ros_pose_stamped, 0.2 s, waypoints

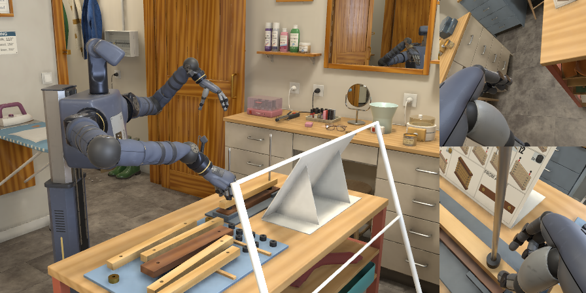R 567 -175 93, 7 44 -90, 99 -15 1, 19, tips 15 23 125, 15 71 126, 7 44 74, -10 40 66, -22 39 59. L 418 446 278, 0 0 -100, -100 0 0, 96, tips 15 12 123, 21 -106 124, 4 -106 125, -13 -107 122, -28 -104 102. Base. Camera 760 -1720 687, -14 96 -26, 99 14 0
right_pose: {position: {x: 0.5672, y: -0.1752, z: 0.0933}, orientation: {x: -0.740, y: -0.634, z: -0.175, w: 0.145}}
right_gripper: {position: 0.0192}
right_thumb: {thumb_x: 0.0145, thumb_y: 0.0230, thumb_z: 0.1245}
right_index: {index_x: 0.0151, index_y: 0.0709, index_z: 0.1256}
right_middle: {middle_x: 0.0066, middle_y: 0.0436, middle_z: 0.0744}
right_ring: {ring_x: -0.0097, ring_y: 0.0401, ring_z: 0.0661}
right_little: {little_x: -0.0217, little_y: 0.0394, little_z: 0.0590}
left_pose: {position: {x: 0.4178, y: 0.4460, z: 0.2778}, orientation: {x: 0.707, y: -0.707, z: 0.000, w: 0.000}}
left_gripper: {position: 0.0960}
left_thumb: {thumb_x: 0.0151, thumb_y: 0.0120, thumb_z: 0.1231}
left_index: {index_x: 0.0211, index_y: -0.1056, index_z: 0.1242}
left_middle: {middle_x: 0.0040, middle_y: -0.1062, middle_z: 0.1253}
left_ring: {ring_x: -0.0126, ring_y: -0.1069, ring_z: 0.1215}
left_little: {little_x: -0.0282, little_y: -0.1044, little_z: 0.1022}
base: {forward: 0.0000, left: 0.0000, turn_left: 0.000}

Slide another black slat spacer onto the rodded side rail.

right_pose: {position: {x: 0.5817, y: -0.2137, z: 0.1052}, orientation: {x: -0.742, y: -0.630, z: -0.175, w: 0.144}}
right_gripper: {position: 0.0193}
right_thumb: {thumb_x: 0.0147, thumb_y: 0.0226, thumb_z: 0.1245}
right_index: {index_x: 0.0151, index_y: 0.0705, index_z: 0.1255}
right_middle: {middle_x: 0.0066, middle_y: 0.0437, middle_z: 0.0746}
right_ring: {ring_x: -0.0097, ring_y: 0.0400, ring_z: 0.0655}
right_little: {little_x: -0.0209, little_y: 0.0386, little_z: 0.0597}
left_pose: {position: {x: 0.4175, y: 0.4457, z: 0.2781}, orientation: {x: 0.707, y: -0.707, z: 0.000, w: 0.000}}
base: {forward: 0.0001, left: 0.0000, turn_left: -0.001}
